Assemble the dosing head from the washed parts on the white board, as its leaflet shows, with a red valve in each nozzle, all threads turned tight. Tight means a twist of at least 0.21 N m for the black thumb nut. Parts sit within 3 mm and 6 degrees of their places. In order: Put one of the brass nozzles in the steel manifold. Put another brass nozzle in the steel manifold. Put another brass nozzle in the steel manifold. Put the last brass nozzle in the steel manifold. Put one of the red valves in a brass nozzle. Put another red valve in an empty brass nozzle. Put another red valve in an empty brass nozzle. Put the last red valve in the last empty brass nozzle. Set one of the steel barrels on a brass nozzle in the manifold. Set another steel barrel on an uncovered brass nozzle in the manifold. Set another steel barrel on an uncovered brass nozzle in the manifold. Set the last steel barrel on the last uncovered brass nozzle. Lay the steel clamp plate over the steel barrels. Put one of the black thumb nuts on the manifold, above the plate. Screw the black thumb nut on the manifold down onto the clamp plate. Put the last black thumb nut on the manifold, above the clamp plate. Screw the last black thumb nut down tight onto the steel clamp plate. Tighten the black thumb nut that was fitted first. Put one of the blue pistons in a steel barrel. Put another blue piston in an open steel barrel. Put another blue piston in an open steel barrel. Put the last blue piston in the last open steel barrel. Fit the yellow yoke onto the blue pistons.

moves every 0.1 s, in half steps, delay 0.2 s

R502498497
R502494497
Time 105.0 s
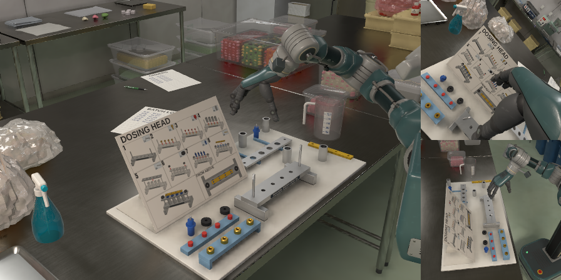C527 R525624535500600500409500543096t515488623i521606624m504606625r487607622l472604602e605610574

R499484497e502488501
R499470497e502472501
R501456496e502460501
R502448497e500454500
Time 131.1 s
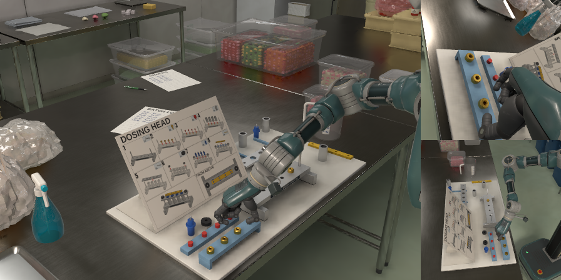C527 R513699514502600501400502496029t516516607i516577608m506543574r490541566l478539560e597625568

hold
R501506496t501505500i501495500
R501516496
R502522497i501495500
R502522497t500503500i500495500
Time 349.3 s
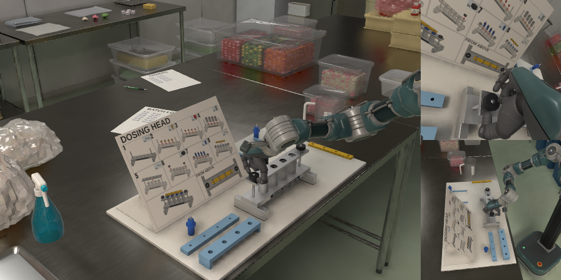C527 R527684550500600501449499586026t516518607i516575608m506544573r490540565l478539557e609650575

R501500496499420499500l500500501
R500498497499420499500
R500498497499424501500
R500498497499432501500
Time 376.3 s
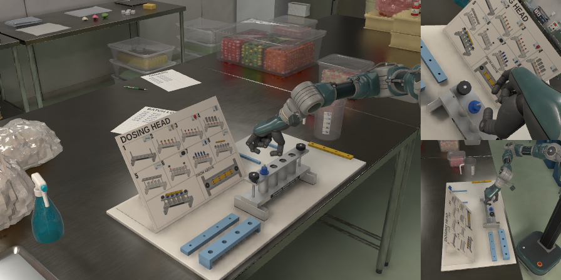C527 R536669560498600502405498530016t517525606i517568608m507543573r490541562l478540556e633624593

Rm500500501r500500502l500500501
hold
Rr500500502
Rl501499501 B498496500
B496488500
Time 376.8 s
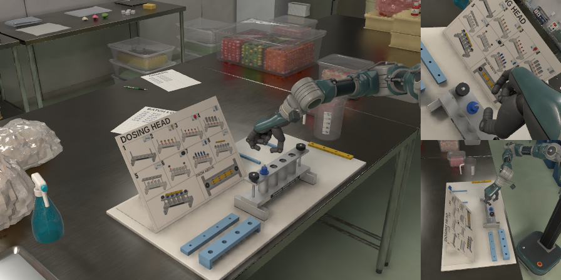C527 R536667560498600502405498530016t517525606i517568608m507544574r490541565l478540559e632623594

R503498500 B492478501
B490469500
B487462500
B485457500
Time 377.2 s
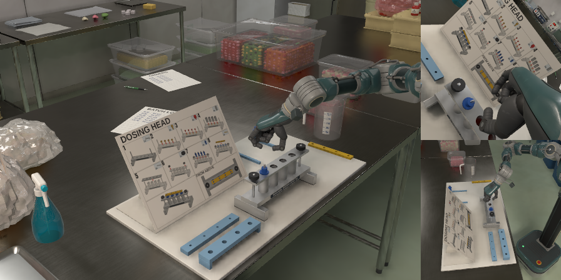C527 R539667565498600502405498530016t517525606i517568608m507544574r490540566l479539560e635623597

B483453501
B483452501
B484452500
B484455500
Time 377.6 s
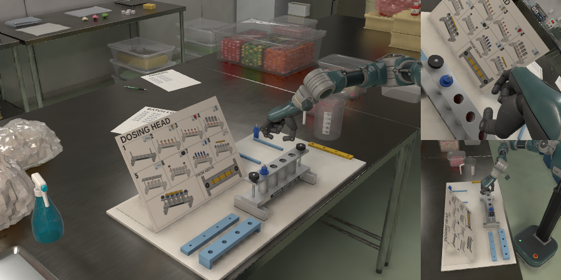C527 R549667581498600502405498530016t517525606i517568608m507544574r490540566l479539560e644623612

B486458500
B487464500
B490471500
B493480500
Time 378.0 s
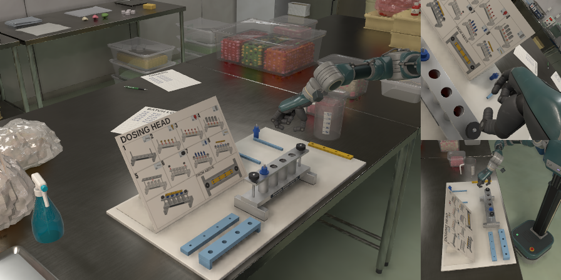C527 R559667597498600502405498530016t517525606i517568608m507544574r490540566l479539560e654623629

B497489500
hold
hold
hold
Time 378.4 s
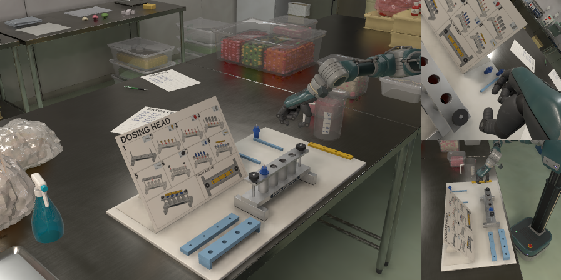C527 R563667604498600502405498530016t517525606i517568608m507544574r490540566l479539560e659623637

hold
hold
hold
hold
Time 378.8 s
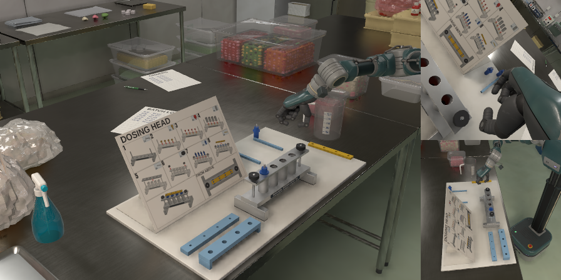C527 R563667603498600502405498530016t517525606i517568608m507544574r490540566l479539560e659623637

hold
E502500
E517502
E541505
E560508
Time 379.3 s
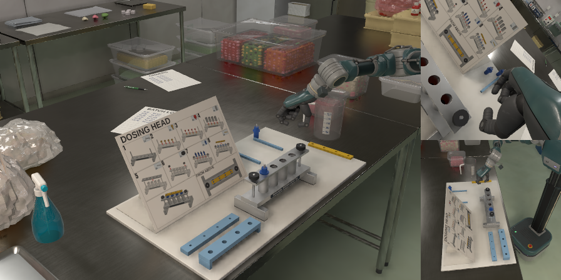C527 R563667604498600502405498530016t517525606i517568608m507544574r490540566l479539560e659623637

E559508
hold
hold
hold
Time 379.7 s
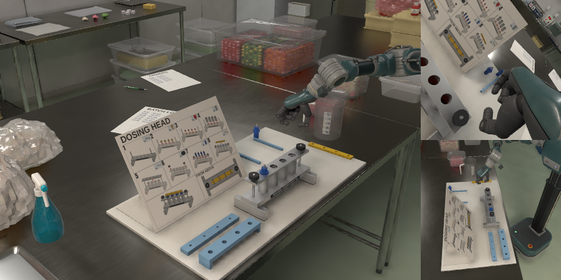C527 R563667604498600502405498530016t517525606i517568608m507544574r490540566l479539560e659623638

hold
hold
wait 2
R487506505t499495500i499505500
R469514514500502500500t498491501i499509500
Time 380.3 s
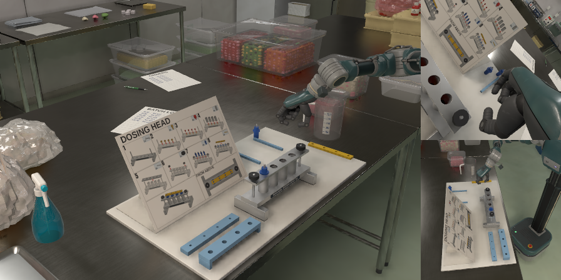C527 R563667604498600502405498530016t517525606i517568608m507544574r490540566l479539560e659623638

R443526525500504500500
R426534532500508500500
R416542539500510500500t500499500
R411544542498510501500
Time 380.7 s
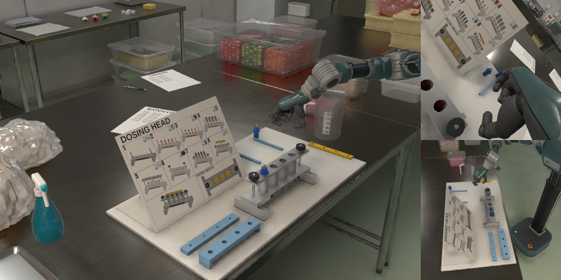C527 R557670607499600502405498531027t516518607i516576608m507544574r490540566l479539560e655627636

R407546544498512501500
R407546544500512500500
R406546542500512500500
R409546543500512500500
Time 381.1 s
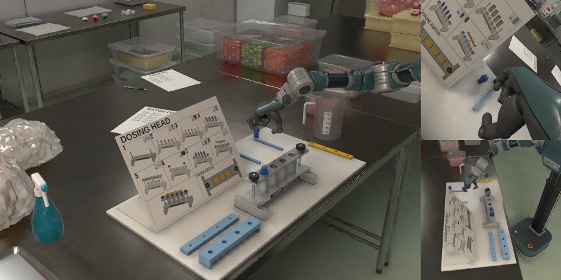C527 R539679615500600500407499538029t516517607i516577608m506544574r490540566l479539560e642636630

R416546539498510501500
R429544533501508502500
R454538520
R478530511e476500484
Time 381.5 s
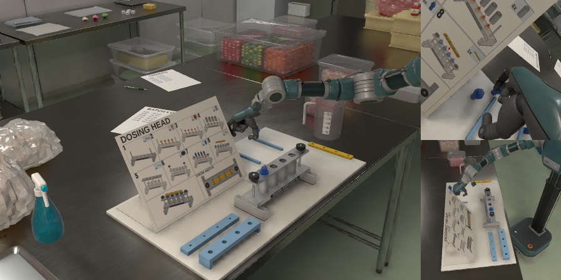C527 R520689624501600499411501545028t516517607i516577608m506544574r490540566l479539560e626641620

R495516503
hold
hold
hold
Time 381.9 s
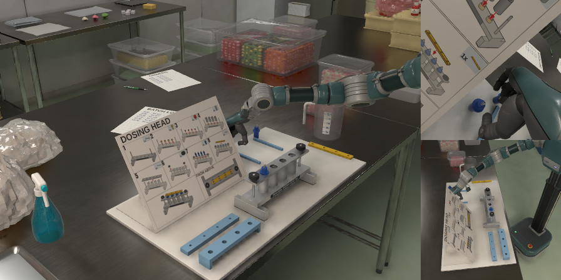C527 R514695627501600500411501546028t516517607i516577608m506544574r490540566l479539560e619641616

hold
R502512496t500504499i500497500
R503526493498500501500t501506499i501495500
R503538493i501495500
R502536496500500500500i501495500
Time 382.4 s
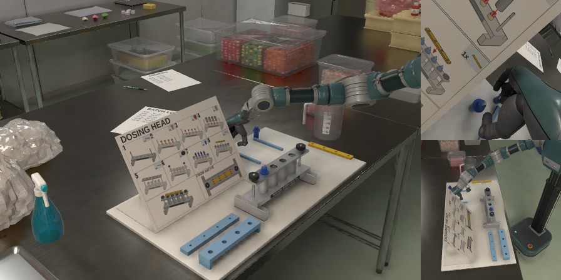C527 R514697627500600500411500547026t516519607i516576608m506544574r490540566l479539560e619641616

R503528498i500495500
R502518496i500495500
Rt499496500i500495500
Ri501495500
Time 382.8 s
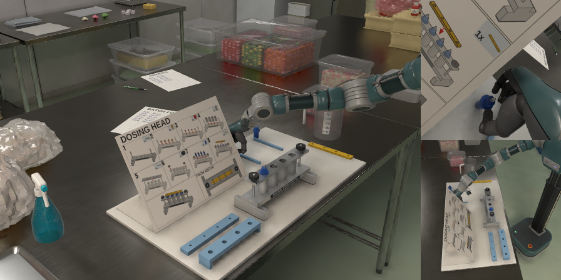C527 R514704627500600499411501546018t517523606i517569608m506544574r490540566l479539560e619644614

Ri501495500
R502498499i501495500
Ri500495500
Rt500499500i500495500
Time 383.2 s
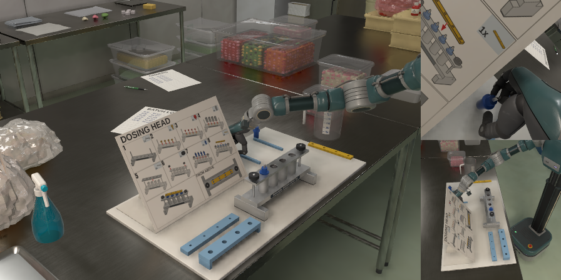C527 R514705626500600499411501546019t516519606i518563608m507544574r490540566l479539560e619644614

Ri500495500
Ri500495500
Ri500495500
R502498496t500501500i500499499r500500499
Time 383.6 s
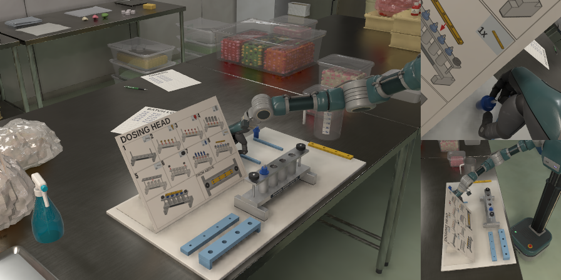C527 R514705627500600499411501546017t516518606i518557608m507544574r490540566l479539560e619644614

R502488496t501505499i501497498m500500498r500500498l500500498
R503474498t501508499i501495497m500500497r500500497l500500497
R503452498t501508498i501494497m500500497r500500497l501500497
R506436494500498500500t501507499i501494498m500500497r500500497l501501497
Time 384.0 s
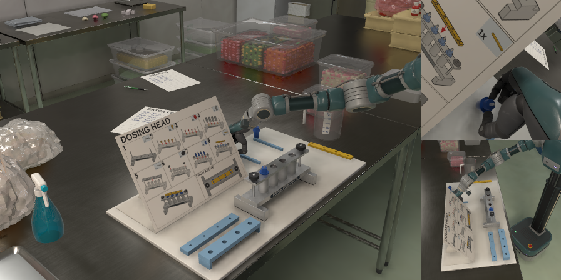C527 R514703626500600499411501546012t516521606i519554606m507544573r490540565l479539559e619644614

R516418484500496500500t500502501i499500503m500500503r500500503l500500503
R527408472500494500500t500503502
R547416453500494500500t500504502
R561434438500492500500l500500501e543484533
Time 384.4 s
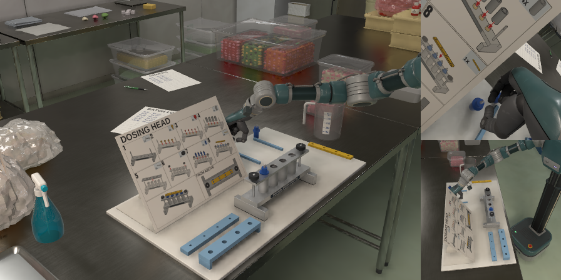C527 R516690625500600499411500545002t517529605i520549606m507543572r491540564l479539558e621641617

R570456426499492498500t500505500e545490529
R573470419499492498500t500505500e542494524
R569478412499492498500t500506500
R561480407499492498500t500505500
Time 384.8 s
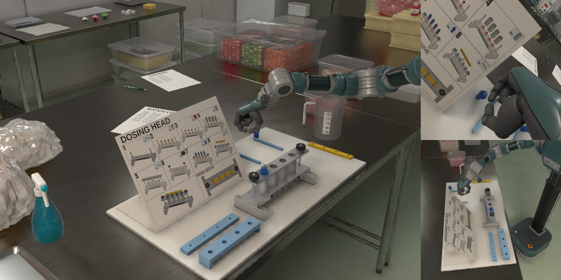C527 R528677613500600499409500541000t517534607i519551608m507543574r490540566l479539560e630638624

R550478400499492498500t500505500
R541480396499492498500t500505499
R531478393499492498500t501503498i501497498m499500499r500500499l500500499
R525482394499492498500m500500497r500500497l500500498
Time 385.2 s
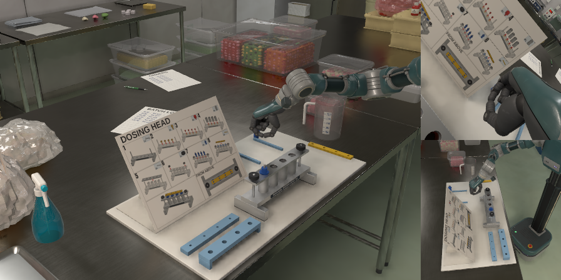C527 R539673594500600499406500535000t517539607i519551608m507543574r490540566l479539560e635639626

R520486404500494500500l501500497
R517492420500496500500m500500497r500500497
R512506446m500500497r500500497l500501498
R507516473i500498499m500500497
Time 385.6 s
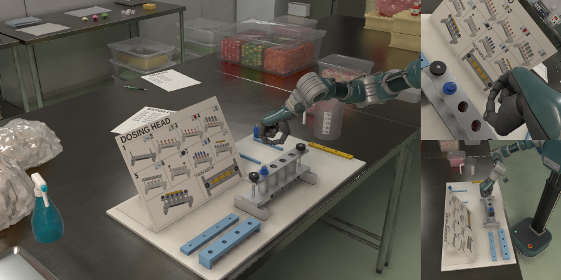C527 R543670574500600499405500531000t518539607i520551608m507544572r490540564l479539557e629643620

R504516491r499501498l500501499
Rl500500499
hold
R501498497t500502499
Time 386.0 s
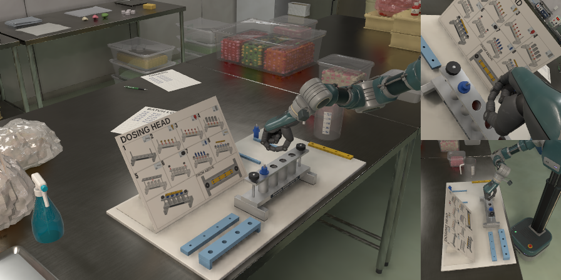C527 R545672569500600499405500531000t518539607i519551608m507544569r490541561l479540556e627646617

R500498500t500501499i500499499
R501494513t499495501i499506500m500500501r500500501l501500501
R503494533t498486502i497518501m500499503r500499503l501499502
R506500557500502500500t497480501i497524500m500500505r500499505l501498503e534476533
R507512575500504500500t498483500i497521500m500500505l500499503e546474538
R506522587500506500500t500489500i499511499e552474536
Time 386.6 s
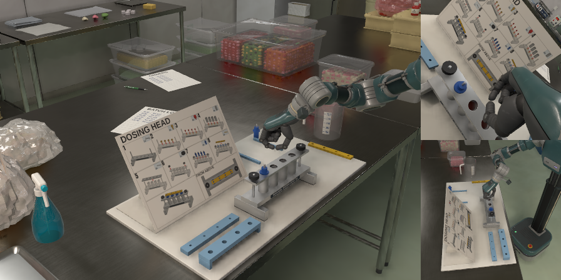C527 R544671572500600499405500531001t517534607i518557608m507543570r490541562l479540556e629645619

R502528592500508500500t500495499e550478533
R494530595500508500500t500498499l500501501
R483532592500508500500t501500499
R466532588502508499500
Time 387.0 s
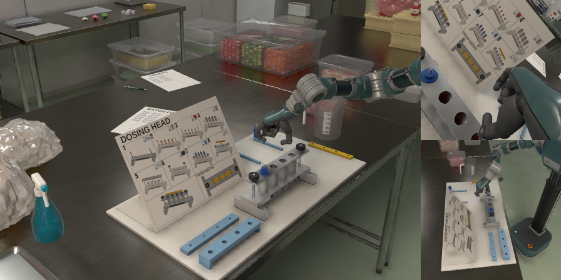C527 R545675590500600499406501534029t515517608i516578608m507543574r490540566l478538559e638640626

R453532582503508501500
R439532574501508502500
R429532564501508502500
R422532556501508502500
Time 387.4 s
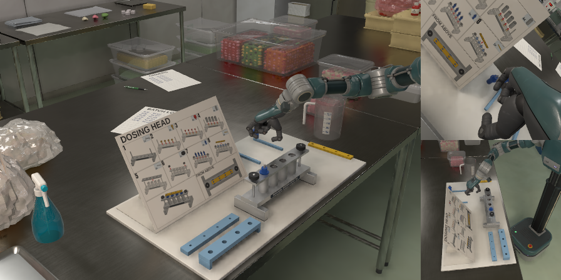C527 R539682608501600499408501539029t516517607i516578607m507543575r490540566l478539560e640639628

R421532547501508502500
R427530541501506502500
R436530533501504502500
R457528521
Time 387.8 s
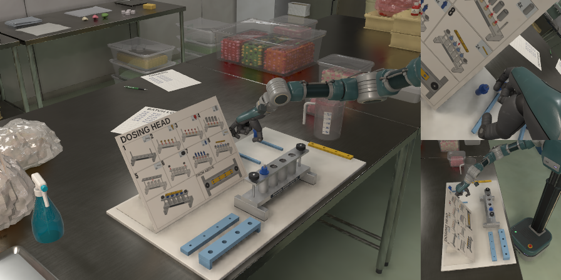C527 R524689621501600499410501544029t516517607i516578607m507543575r490540566l478539560e629641622

R477526509503502501500
R494514501
hold
hold
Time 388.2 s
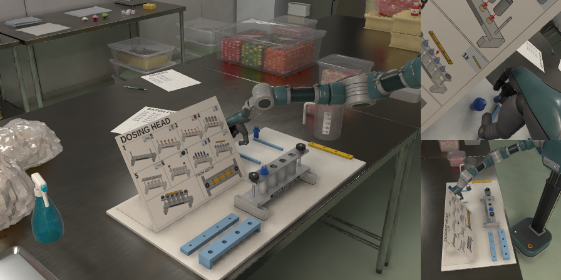C527 R514695627501600499411501546029t516517607i516578607m507543575r490540566l478539560e620642616

hold
hold
R500506496t500506499i500495500
R500516496
R501524497t500505500i500495500
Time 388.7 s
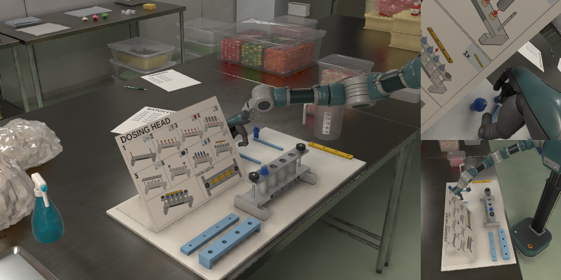C527 R514696627501600499411501546029t516517607i516578607m507543575r490540566l478539560e620642616

R502528499i500495500
R501526497i500495500
R502522496i501495500
R502514496t501503500i501495500
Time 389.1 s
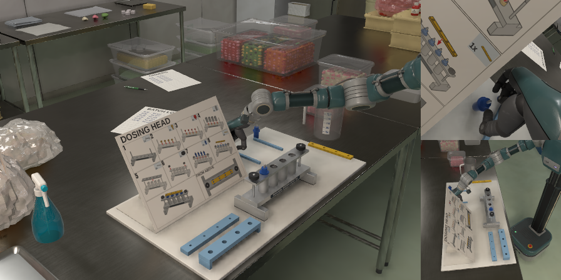C527 R514701627501600499411501546020t516523607i517572607m507543575r490540566l478539560e619643614

R503508498i501495500
R501502497t501504499i501495500
Rt500504499i500495500
Rt500503500i500495500
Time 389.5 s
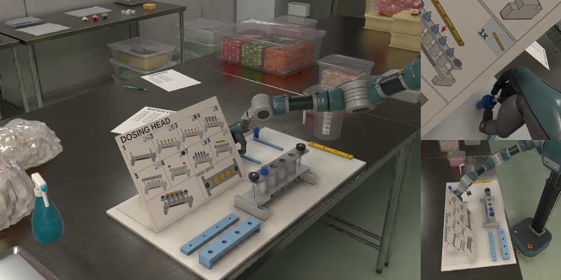C527 R514704626501600499411501546014t517525607i518565608m507543575r490540566l478539560e619645613

Rt500503500i500495500
Rt500503500i500495500
Rt500500499i500499499
Rt501503498i501497497m500500498r500500498l501500498
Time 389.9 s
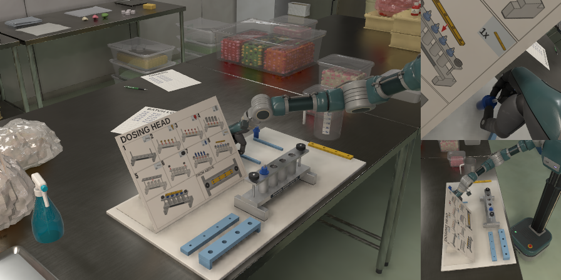C527 R514705626501600500411501546008t517529606i518560608m507543575r490540566l478539560e619645613

Rt501506497i502494496m500500497r500500497
Rm500500497l501500497
Rt500507498i501492497m500500497r500500497
R503496498i501491496m500500497r500500497l501500497
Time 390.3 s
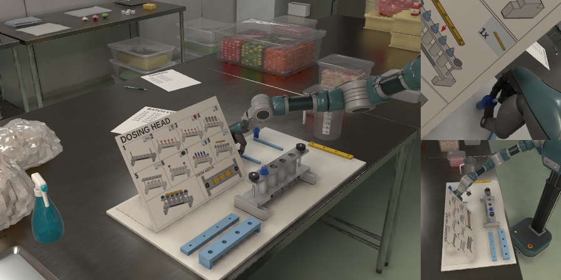C527 R514705626501600500411501546006t518531606i519559607m507543573r490540564l479539558e619645613

R503486498m500500497e500490507
R503474498t500505497m500500497r500500497l500500498
R508454493m500500497l500500498
R520442486500498500500
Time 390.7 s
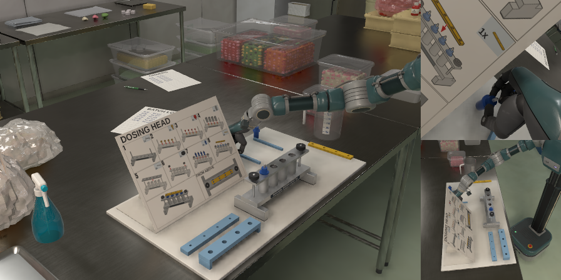C527 R514704626501600500411501546005t518532606i519560609m507543569r490540561l479539555e619644614

R545436473500496500500m500500497r500501498l500501498
R569440459500494500500
R586450449500494500500
R590458444500492500500m500501498r500501499l500501499
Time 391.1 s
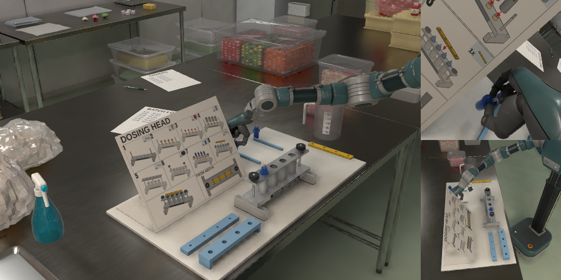C527 R518694624500600500411500545005t518532606i519560609m507543566r490540559l479540553e624642619

R585462435499492498500e562482533
R576462429499492498500
R563462418499492498500r500501499l500501499
R551462409499490498500
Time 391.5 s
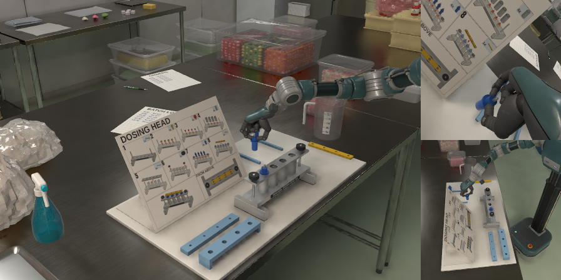C527 R535684614499600500409499541005t518532606i519560609m507544563r490541557l478541552e638640627

R533462399499490498500
R516464395499492498500
R504466393499494498500
R498468396499494498500
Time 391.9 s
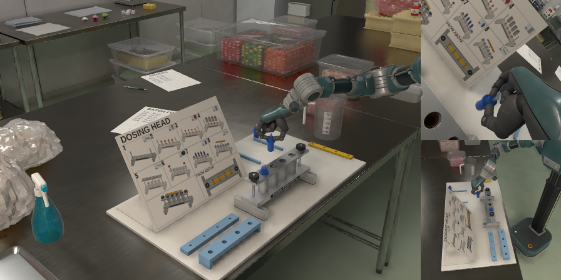C527 R545677596500600500406500535005t518532606i519560609m507544563r490542556l478542551e641639628

R497474406500494500500
R498482422500496500500e452512470
R498500450
R499512475
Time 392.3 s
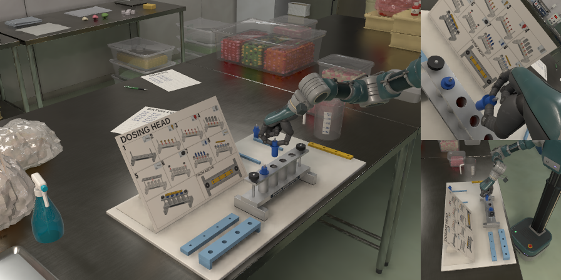C527 R545670576500600500405500531005t518532606i519560609m507544563r490542556l478542551e630644621

R501514490
R502506496500498500500
hold
hold
